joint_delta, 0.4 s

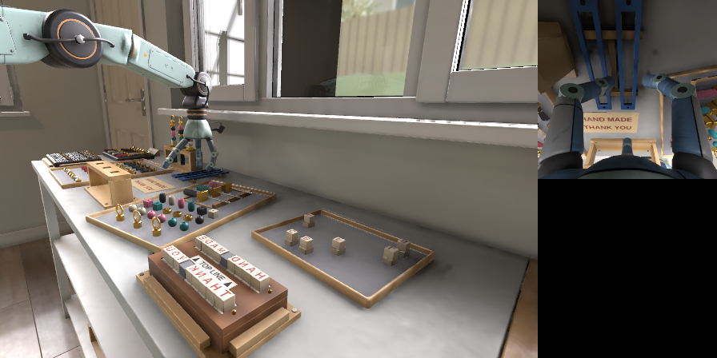R joints -13 65 31 -2 74 134, 659 164 809, 0 0 -100, -50 -86 0, 99, tips 0 -28 147, 28 16 147, -97 56 127. Torso joints 212. Base. Camera 185 -632 1003, 68 69 -25, 71 -70 2

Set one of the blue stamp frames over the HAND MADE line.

R503500500498469498501t500499500i500500500m500500499 B500500500
